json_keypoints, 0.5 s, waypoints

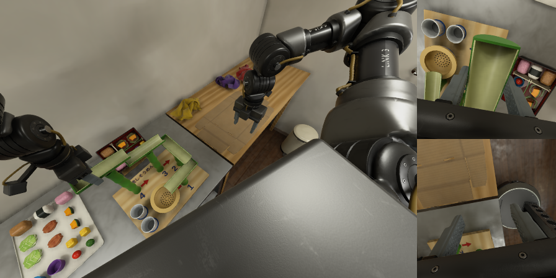R 379 -359 251, 0 0 -100, -93 -37 0, 70. L 427 207 285, 0 0 -100, 93 37 0, 51. Base. Camera 113 -35 710, 50 -28 -82, -49 -87 0
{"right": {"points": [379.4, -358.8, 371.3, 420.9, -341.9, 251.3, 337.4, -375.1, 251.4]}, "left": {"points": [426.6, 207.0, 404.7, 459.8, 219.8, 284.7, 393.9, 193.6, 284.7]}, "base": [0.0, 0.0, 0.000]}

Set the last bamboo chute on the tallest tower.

{"right": {"points": [379.2, -358.6, 371.4, 420.7, -341.7, 251.3, 337.2, -374.9, 251.4]}, "left": {"points": [426.0, 206.3, 403.5, 468.3, 222.3, 283.6, 384.5, 189.9, 283.4]}, "base": [-0.1, 0.0, 0.000]}
